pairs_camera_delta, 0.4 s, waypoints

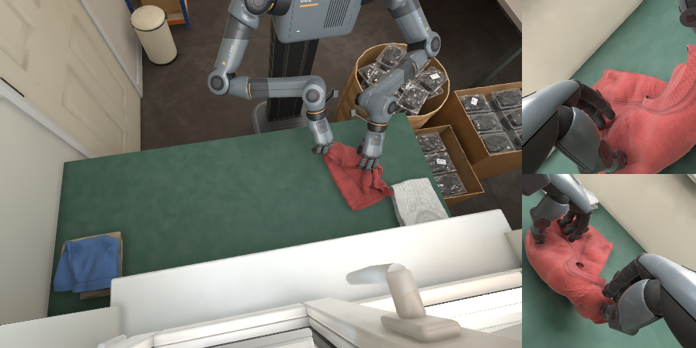R 222 -106 1003, -2 38 93, 38 86 -34, 0, tips 18 44 121, 25 60 125, 6 58 125, -13 52 121. L 385 -59 1032, 0 40 92, 6 -91 40, 46, tips 17 -16 123, 26 -78 124, 6 -78 125, -15 -77 121. Base. Camera 974, 1 -38 -93

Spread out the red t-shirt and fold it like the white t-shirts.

R: position x=+0 y=+0 z=+0 thumb thumb_x=+4 thumb_y=+27 thumb_z=-14 index index_x=-2 index_y=-23 index_z=-10 middle middle_x=+0 middle_y=-10 middle_z=-5 ring ring_x=+0 ring_y=+0 ring_z=+0 | L: position x=-1 y=+1 z=+2 rotation rx=-2.5 ry=+0.2 rz=-0.1 grip=-13 thumb thumb_x=+0 thumb_y=-6 thumb_z=+0 index index_x=+0 index_y=+6 index_z=+0 middle middle_x=+0 middle_y=+8 middle_z=+0 ring ring_x=+0 ring_y=+8 ring_z=+0 | base forward=+0 left=+0 turn_left=+0.0
